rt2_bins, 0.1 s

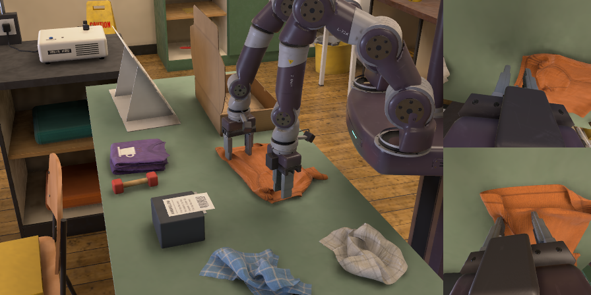R 461 -134 17, 0 0 -100, -88 -48 0, 59. L 336 124 47, -1 0 -100, 48 -88 0, 30. Base. Camera 419 1347 815, 6 -88 -47, -100 -6 -1

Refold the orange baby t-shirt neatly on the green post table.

0 128 128 128 128 128 128 95 128 124 133 128 128 128 171 128 128 128
